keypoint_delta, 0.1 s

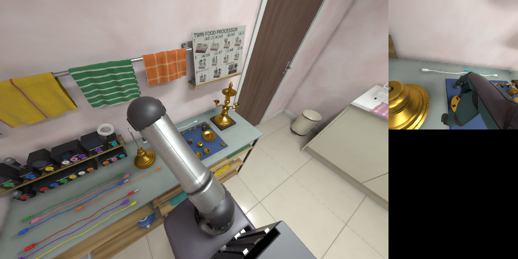R -236 741 528, -28 96 -1, -4 0 100, 48, tips 15 4 124, 15 89 125, 6 43 74, -10 40 66, -22 39 60. Base. Camera 1655, 0 74 68, 100 0 0

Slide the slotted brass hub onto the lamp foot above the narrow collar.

R536532511492502517516502507t500500500i500500500m500500499r500500500l500500500 B500500500
